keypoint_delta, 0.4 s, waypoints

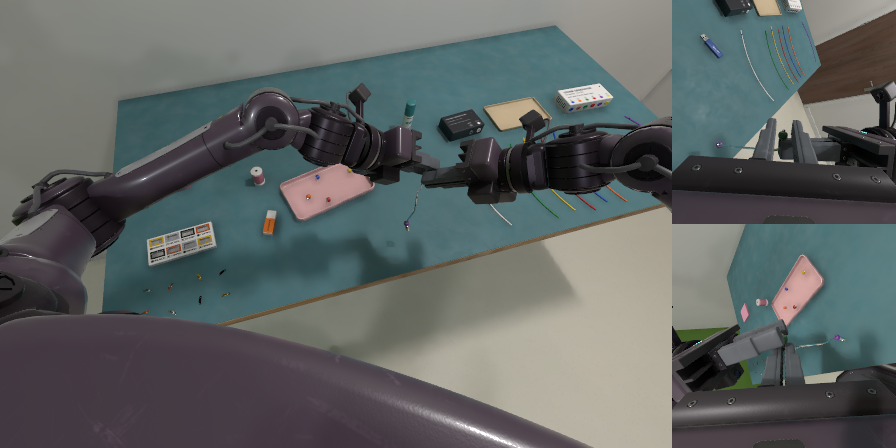R 161 453 359, -69 63 36, 66 75 -5, 3. L 155 447 385, 82 53 20, 56 -75 -35, 18. Camera 1475, 0 86 52, 100 0 0

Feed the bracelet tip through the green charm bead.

R500500500503503500497497501 L507491534494517448494517448
